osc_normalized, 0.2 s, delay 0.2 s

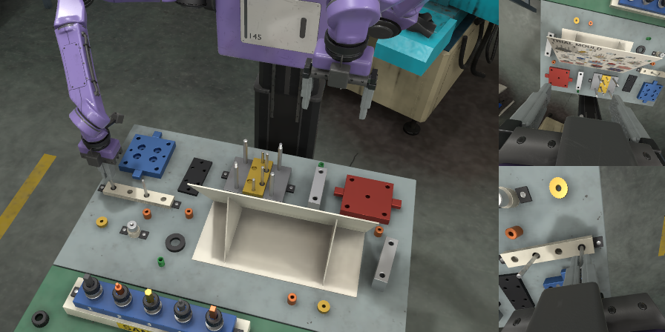R 454 -385 903, 0 0 -100, 0 -100 0, 6. L 499 184 1334, 0 0 -100, 0 -100 0, 94. Base. Camera 1202 211 1975, -62 -17 -77, -26 97 0

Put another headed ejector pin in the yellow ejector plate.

[-0.094, 0.210, 0.126, 0.000, 0.000, 0.000, 0.99, 0.000, 0.000, 0.000, 0.000, 0.000, 0.000, -1.00, 0.000, 0.000, 0.000]
